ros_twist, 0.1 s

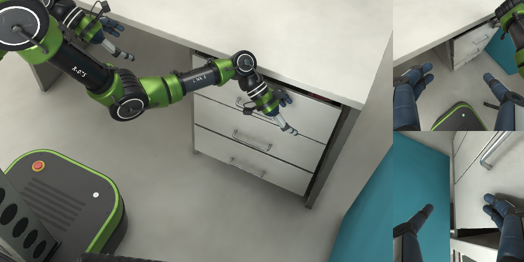R 511 -685 145, 37 -57 -73, 84 54 0, 94, tips 0 -56 145, 12 55 147, -12 54 146. L 387 -204 343, 53 -44 -73, -64 -77 0, 94, tips 0 56 146, 12 -56 146, -12 -55 147. Camera -309 -800 1213, 50 26 -83, 46 -89 -1

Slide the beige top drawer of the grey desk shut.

right_twist: {linear: {x: 0.016, y: -0.002, z: 0.000}, angular: {x: 0.00, y: 0.00, z: 0.00}}
right_gripper: {position: 0.096}
right_thumb: {thumb_x: 0.000, thumb_y: 0.000, thumb_z: 0.000}
right_index: {index_x: 0.000, index_y: 0.000, index_z: 0.000}
right_middle: {middle_x: 0.000, middle_y: 0.000, middle_z: 0.000}
left_twist: {linear: {x: 0.000, y: 0.000, z: 0.000}, angular: {x: 0.00, y: 0.00, z: 0.00}}
left_gripper: {position: 0.094}
left_thumb: {thumb_x: 0.000, thumb_y: 0.000, thumb_z: 0.000}
left_index: {index_x: 0.000, index_y: 0.000, index_z: 0.000}
left_middle: {middle_x: 0.000, middle_y: 0.000, middle_z: 0.000}
